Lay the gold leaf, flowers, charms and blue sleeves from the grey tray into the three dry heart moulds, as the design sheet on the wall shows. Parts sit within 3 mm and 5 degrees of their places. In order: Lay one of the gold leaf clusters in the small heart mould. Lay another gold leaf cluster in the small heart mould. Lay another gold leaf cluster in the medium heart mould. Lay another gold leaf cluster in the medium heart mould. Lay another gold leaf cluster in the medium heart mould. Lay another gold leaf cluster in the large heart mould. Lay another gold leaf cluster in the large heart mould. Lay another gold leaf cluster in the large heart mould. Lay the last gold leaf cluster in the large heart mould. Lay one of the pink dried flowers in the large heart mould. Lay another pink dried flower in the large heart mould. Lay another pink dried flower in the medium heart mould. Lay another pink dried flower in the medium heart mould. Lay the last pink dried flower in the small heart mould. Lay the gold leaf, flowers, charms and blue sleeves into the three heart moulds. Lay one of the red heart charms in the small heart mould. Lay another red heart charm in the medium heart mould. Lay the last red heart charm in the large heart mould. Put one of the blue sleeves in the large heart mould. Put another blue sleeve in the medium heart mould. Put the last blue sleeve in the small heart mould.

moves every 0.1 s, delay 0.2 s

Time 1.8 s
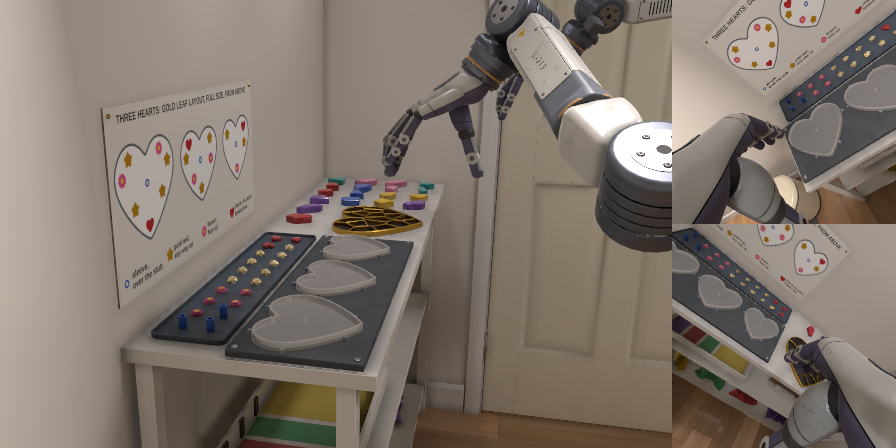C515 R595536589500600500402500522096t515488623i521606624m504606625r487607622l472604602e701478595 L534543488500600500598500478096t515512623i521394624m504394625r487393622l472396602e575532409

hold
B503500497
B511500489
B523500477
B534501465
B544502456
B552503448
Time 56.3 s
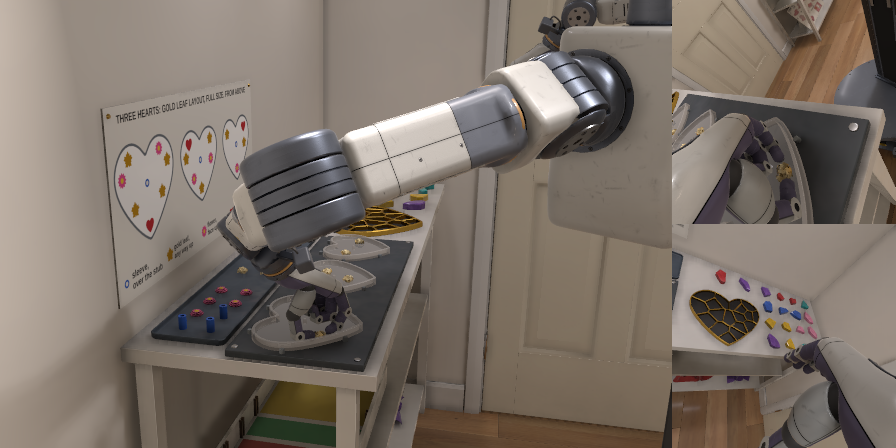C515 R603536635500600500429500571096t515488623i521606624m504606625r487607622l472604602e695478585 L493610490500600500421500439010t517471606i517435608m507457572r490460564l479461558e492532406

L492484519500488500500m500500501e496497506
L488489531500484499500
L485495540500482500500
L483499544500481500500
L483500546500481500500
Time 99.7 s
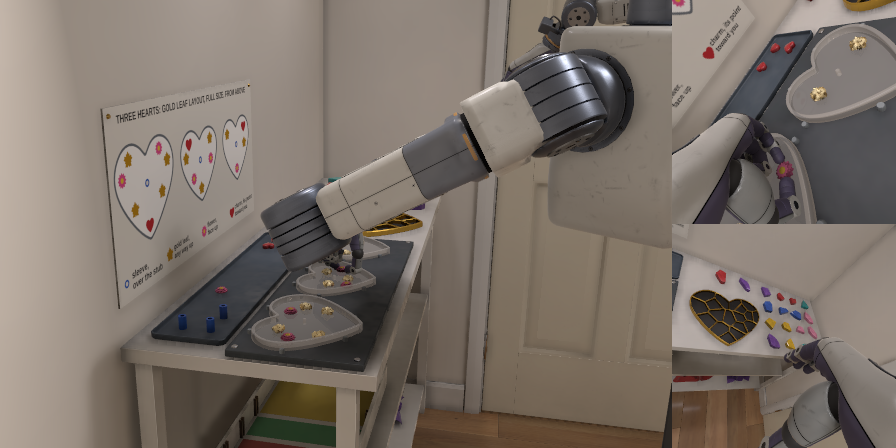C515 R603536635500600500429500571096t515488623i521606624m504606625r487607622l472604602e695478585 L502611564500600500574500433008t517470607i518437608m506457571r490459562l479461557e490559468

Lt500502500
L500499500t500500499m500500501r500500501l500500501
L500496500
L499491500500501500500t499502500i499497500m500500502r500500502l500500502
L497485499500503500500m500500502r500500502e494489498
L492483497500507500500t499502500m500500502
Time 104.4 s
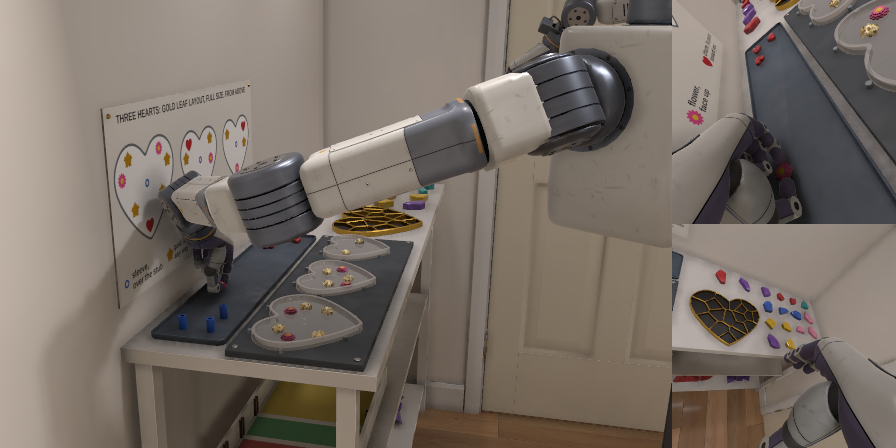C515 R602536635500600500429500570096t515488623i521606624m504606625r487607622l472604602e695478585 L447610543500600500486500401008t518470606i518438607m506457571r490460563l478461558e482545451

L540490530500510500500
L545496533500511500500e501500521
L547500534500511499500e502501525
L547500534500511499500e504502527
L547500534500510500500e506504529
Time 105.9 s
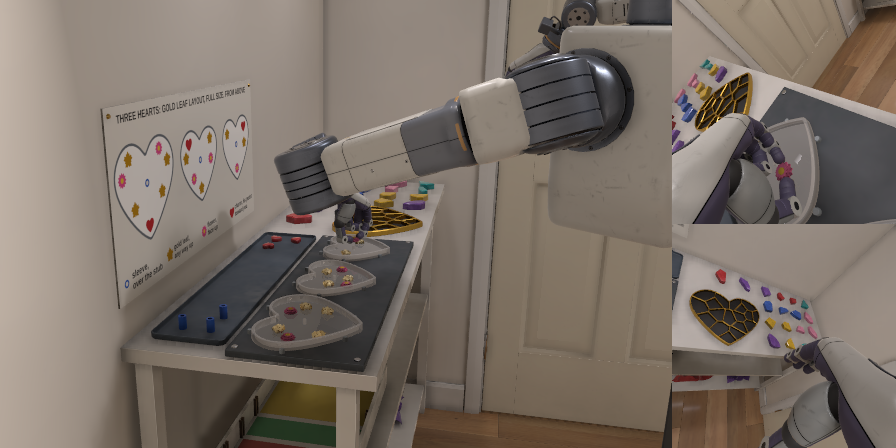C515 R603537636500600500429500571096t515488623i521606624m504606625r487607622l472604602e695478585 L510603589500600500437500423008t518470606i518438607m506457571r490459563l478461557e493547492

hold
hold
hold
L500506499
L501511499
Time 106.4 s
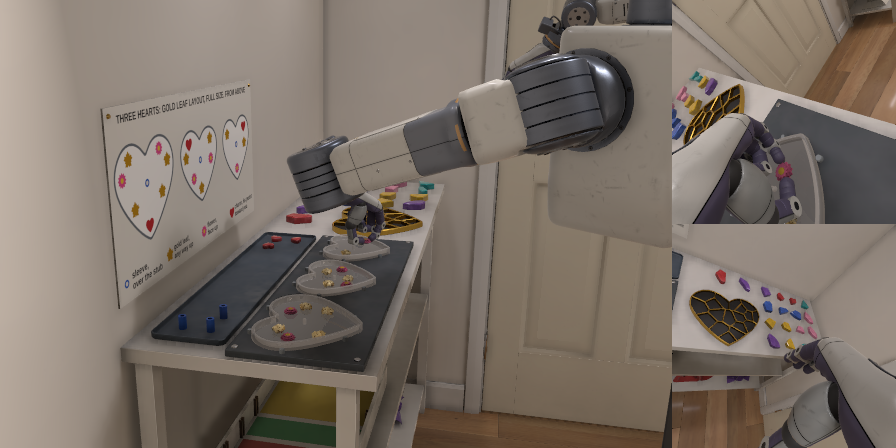C515 R603536635500600500429500571096t515488623i521606624m504606625r487607622l472604602e695478585 L514605593500600500433500426008t518470606i518438607m506457571r490459563l478461557e496548496

L501512499
L500510500501501500500
L500507500
L500504500500500500500
Li500501500
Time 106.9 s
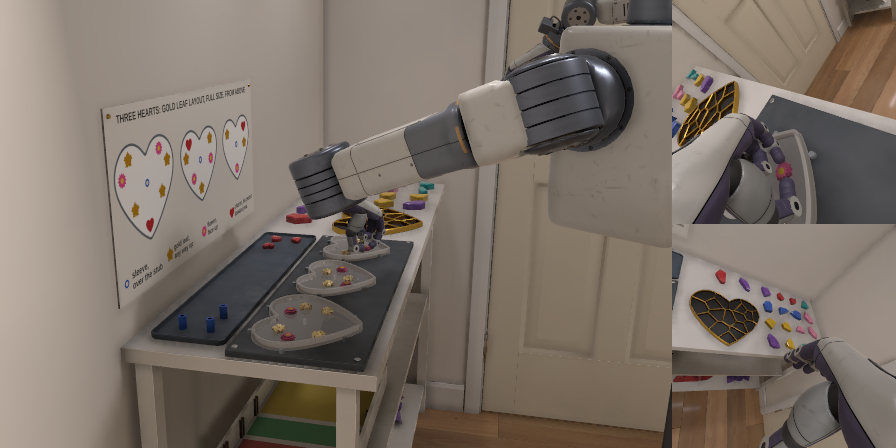C515 R603536636500600500429500571096t515488623i521606624m504606625r487607622l472604602e695478585 L515609592500600500432500426008t518470606i518438607m506457571r490459563l478461557e497550496

Lt500501500i500499500
Lt500503501i500497500
Lt500503500
hold
L500499500t500499500m500500502r500500501l500500501
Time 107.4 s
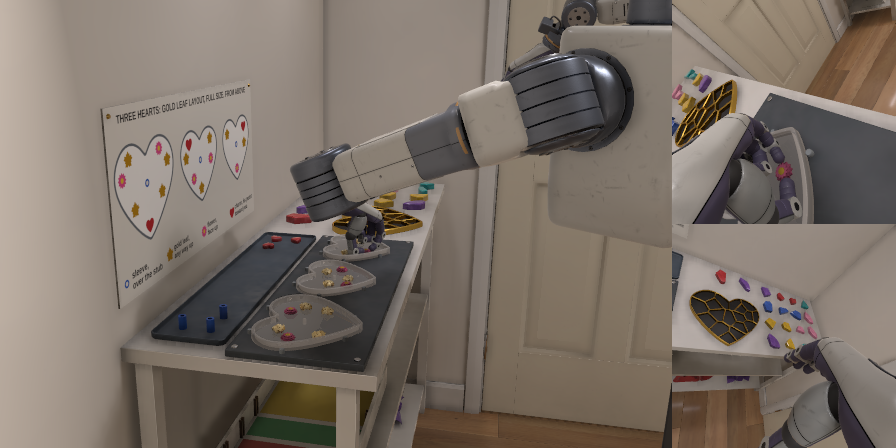C515 R603536635500600500429500571096t515488623i521606624m504606625r487607622l472604602e695478585 L515611592500600500432500426010t517471606i518436608m506457571r490459563l478461557e497551496

L500495500t500499500i500499500r500500502l500500502
L500490500m500500503
L500483500r500500502
L499477500l501500501
L499477500
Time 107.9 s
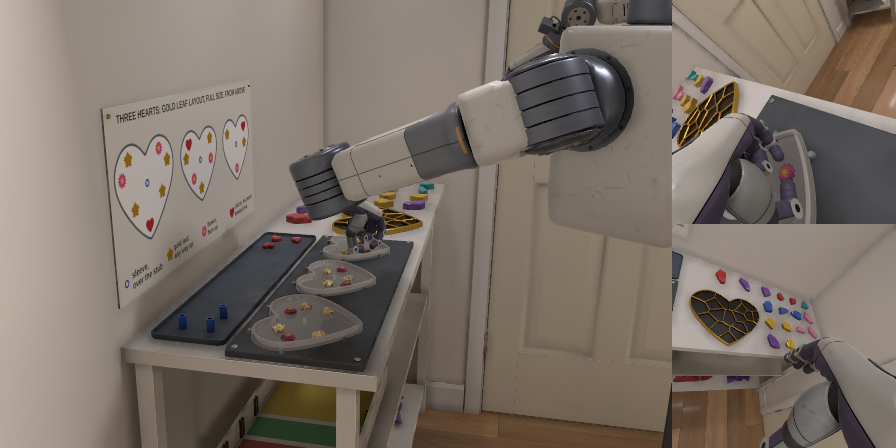C515 R603536635500600500429500571096t515488623i521606624m504606625r487607622l472604602e695478585 L515608592500600500432500426012t518472606i518434608m506457573r490460564l478461559e497550496

L500481500
L501489500
hold
hold
hold
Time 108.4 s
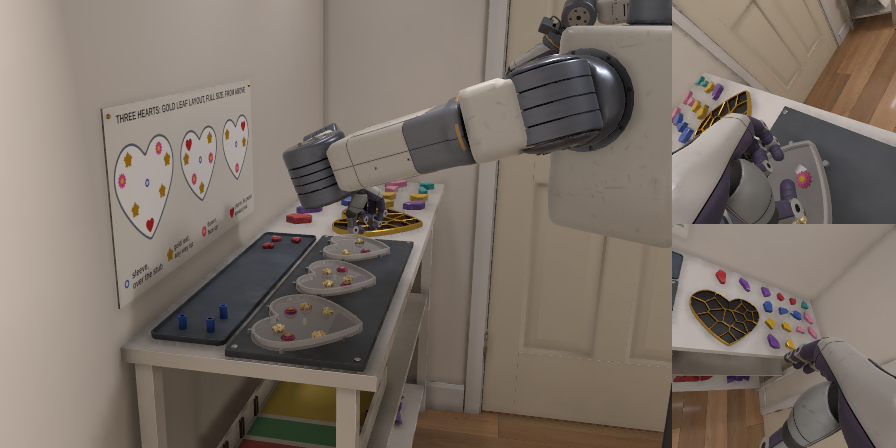C515 R603536635500600500429500571096t515488623i521606624m504606625r487607622l472604602e695478585 L515599592500600500432500426012t518472606i518434608m506457574r491460566l479461560e495546496

Lt500501501i499499502
Lt501506509i498491511
Lt500520517i497476517
Lt499531516i498468513
Lt498529508i500475505
Lt498521500
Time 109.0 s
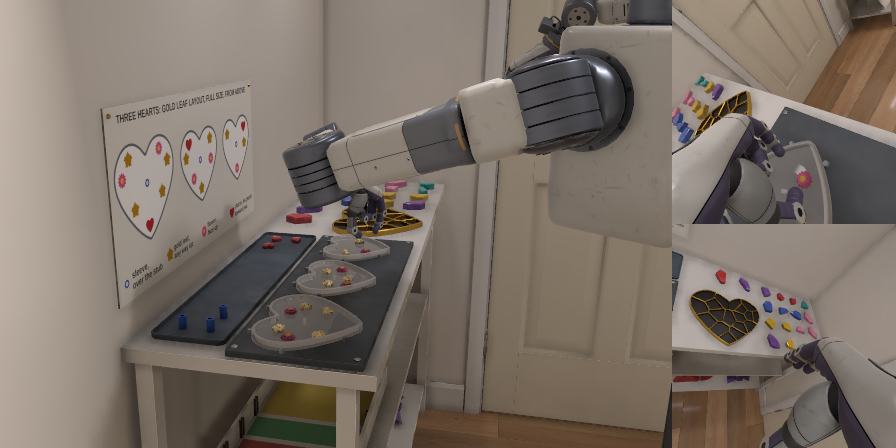C515 R603536635500600500429500571096t515488623i521606624m504606625r487607622l472604602e695478585 L515599592500600500432500426033t518485620i515416623m506457574r491460566l479461560e495545496

Li500493499
Lt499506499i500496499
hold
hold
hold
hold
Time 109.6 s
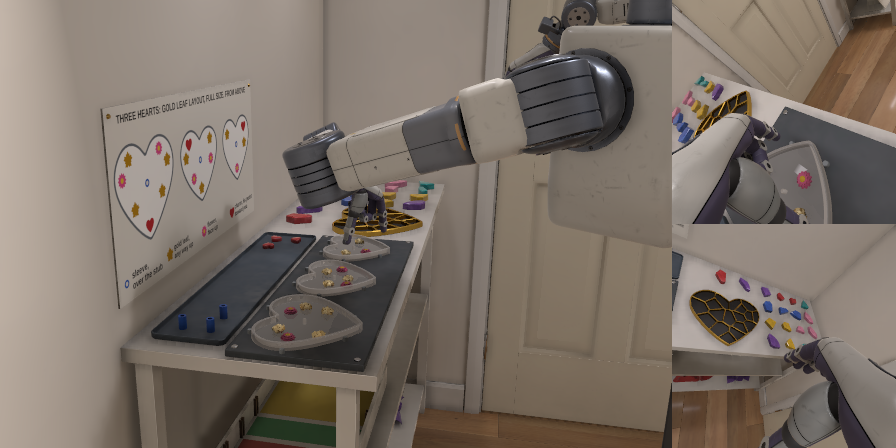C515 R603536635500600500429500571096t515488623i521606624m504606625r487607622l472604602e695478585 L515599592500600500432500426072t515513623i515395624m506457574r491460566l479461560e495545496

L499499499t500491502i500508502
L499498499500501500500t500483502i500517502
L499498498500503500500i500516501
L499499498500504499500t500489500i500511500
L498499497500504499500t500491499i500510499
L498499495500503500500t500490499i500512500
L497499494500503500500t500489500i500512500
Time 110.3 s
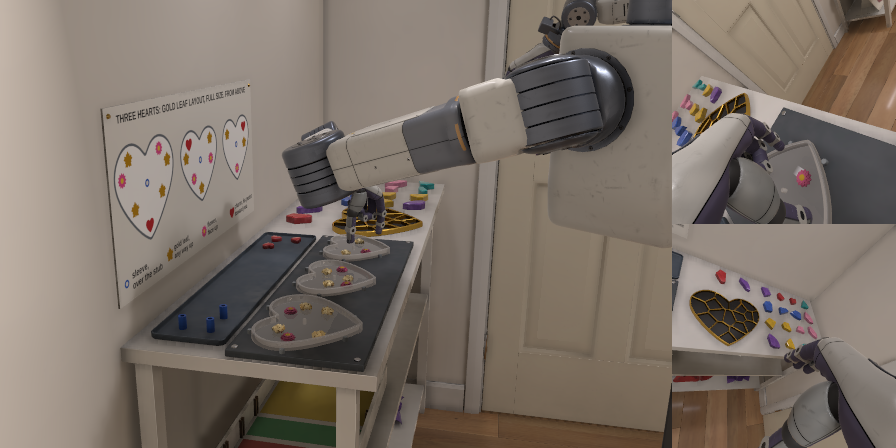C515 R603536635500600500429500571096t515488623i521606624m504606625r487607622l472604602e695478585 L514598592500600500430500429047t515496625i515412625m506457574r491460566l479461560e494545496

L496499493500504500500t500489500i500512500e496496496
L495499491500504500500t500490500i500512500
L494499490500503500500t499491500i500512500
L495500489500503500500t500491500i501512500
L494500488500504500500t500490500i500505500
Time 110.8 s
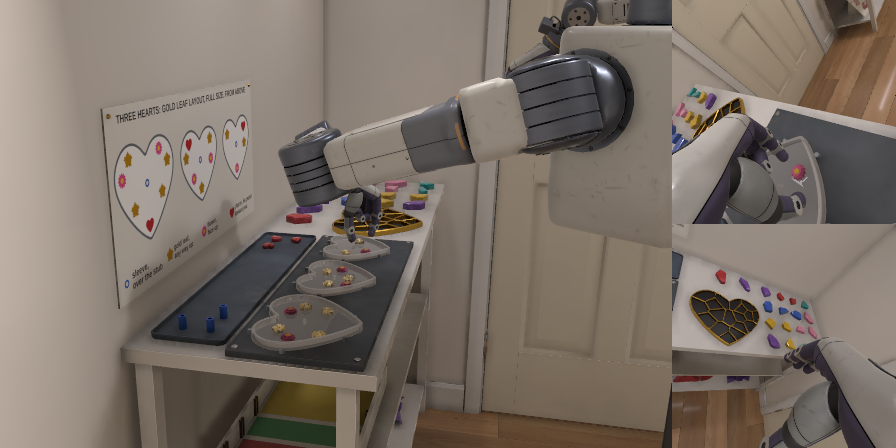C515 R603536635500600500429500571096t515488623i521606624m504606625r487607622l472604602e695478585 L512597588500600500425500434022t515480624i515430625m506457574r491460566l479461560e493544494

L493500487500504500500t500489500i501506500
L492500485499504500500t500499499i500503499
L492500484499503500500t500500499i501506499m500500499r500500499l500500499
L492500483500503500500t500499500i500501500m500500501r499500500l500501500
L491500482500504500500t500496500i500501500m500500499r500500499l500500499
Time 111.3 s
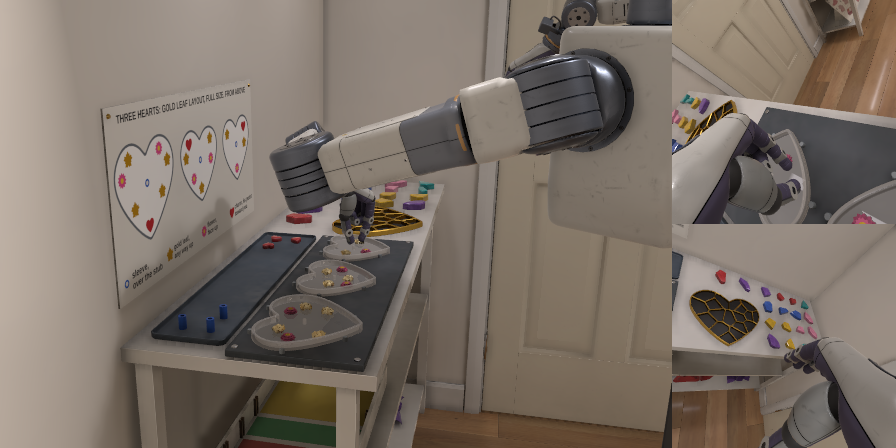C515 R603536636500600500429500571096t515488623i521606624m504606625r487607622l472604602e695478585 L509597581500600500421500439003t515467624i516442625m506457574r491460566l479461560e490545488

L491500482500504500500m500500498r500500498l500500499
L491500482500503500500t500497500i500499500m500500501r500500501l500500501
L490501482500503500500i500501500m500500501r500500501l500500501
L491501482500504500500t500499500m500500499r499500500l500500499
L491501483499504500500t500499500i500501500m499500500r500500501l501500500e495497488
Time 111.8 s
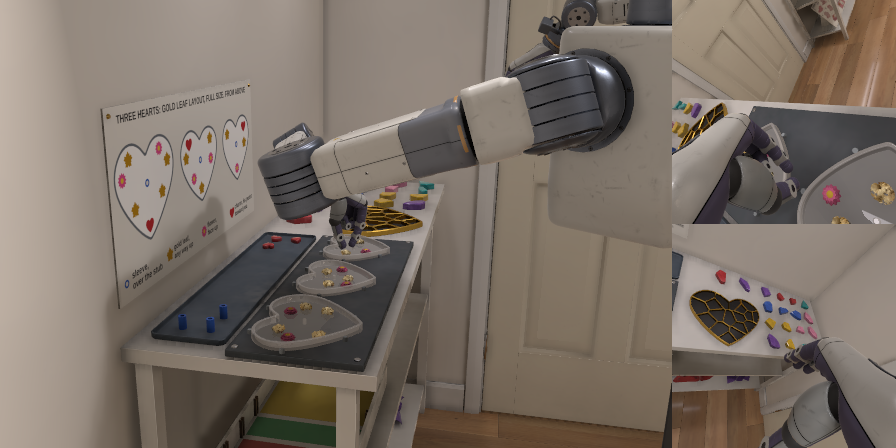C515 R603536636500600500429500571096t515488623i521606624m504606625r487607622l472604602e695478585 L504597572500600500417500444000t515465624i516444625m506457573r490460564l479461559e487546480

L492502484499504499500t500498500i500501500m500500499r500500499l500500499e496497489
L492502486500504500500m500500501r500500501l500500501
L493503487500503500500t500499500i500498500m500500501
L494503488500503500500
L495504490500504500500
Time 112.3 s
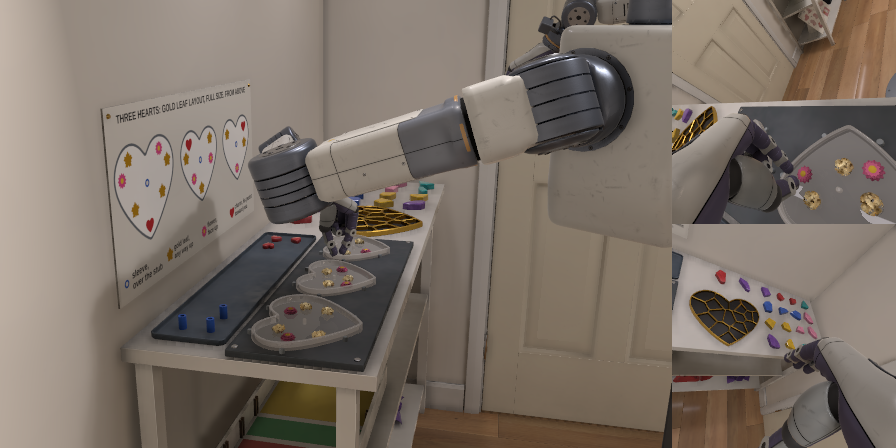C515 R603536636500600500429500571096t515488623i521606624m504606625r487607622l472604602e695478585 L500598563500600500414500450000t515463624i516445625m506457573r490460565l479461559e485545474

L496504492500504500500
L497504493499503500500
L497503494499503500500
L497503496500503500500
L498502497
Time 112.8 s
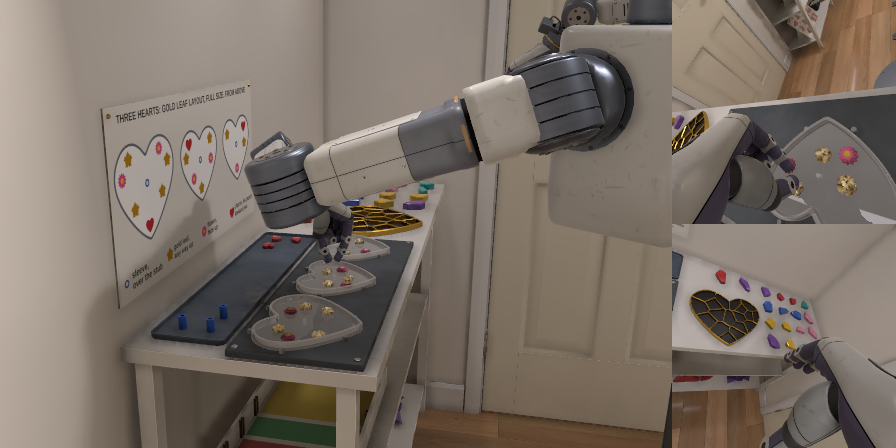C515 R603536635500600500429500571096t515488623i521606624m504606625r487607622l472604602e695478585 L497600558500600500411500455000t515463624i516443625m506457574r490460566l478461560e484546471

L499501498500501500500
hold
hold
L500505500
L500510500
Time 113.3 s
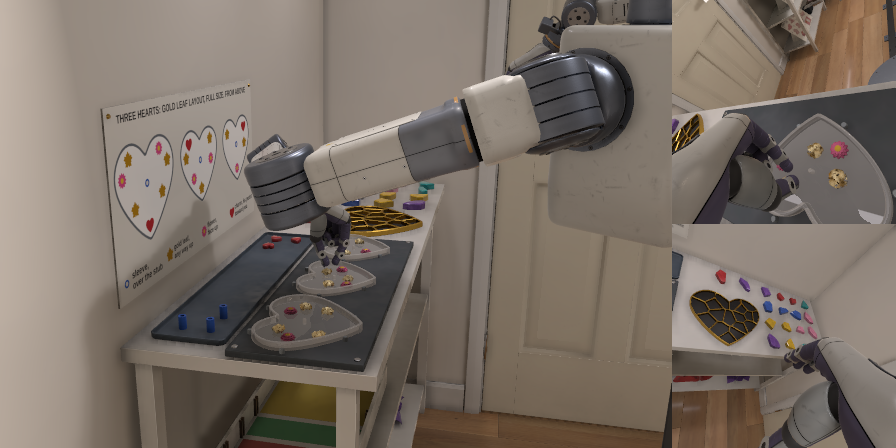C515 R603536635500600500429500571096t515488623i521606624m504606625r487607622l472604602e695478585 L497601557500600500409500458000t515463624i516443625m506457574r490460566l478461560e484546470

L500512499
L500509500
L500506501
L499503502
L498501505
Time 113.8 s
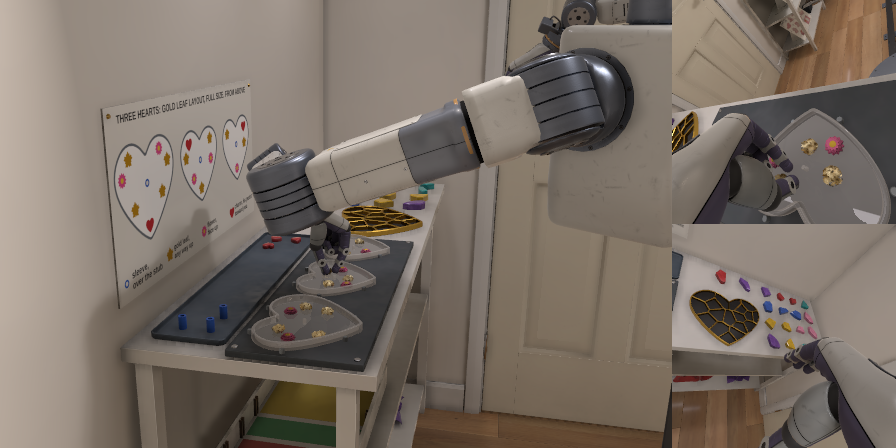C515 R602536635500600500429500571096t515488623i521606624m504606625r487607622l472604602e695478585 L497605557500600500409500458000t515463624i516443625m506457574r490460566l478461560e485548470

L497500507
L496500509
L496500509
L496500509
L496500508t500498500i500501500m500500498r500500499l501500499
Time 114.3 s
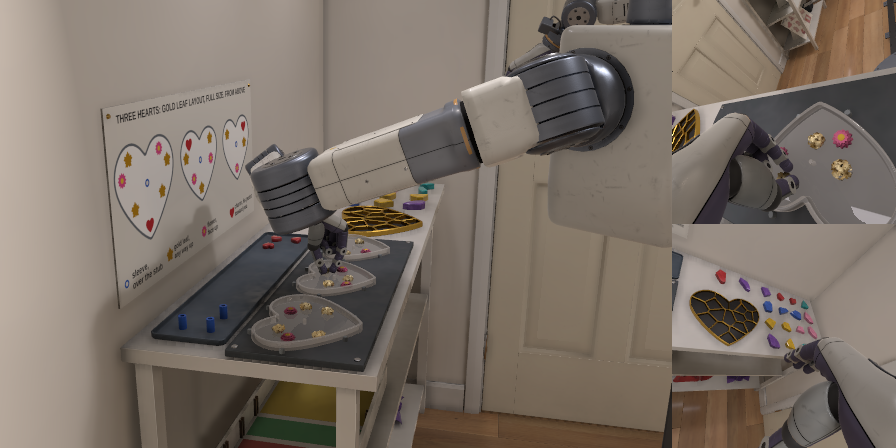C515 R603536635500600500429500571096t515488623i521606624m504606625r487607622l472604602e695478585 L495606560500600500409500458000t515463624i516443625m506457574r490460566l478461560e486548474

L498500506m500500497r500500498l501500498
L498500503r500500497
Li500501500m500500498l500500498
hold
L501498499t499502500i499498500m500500502r500500502l500500502
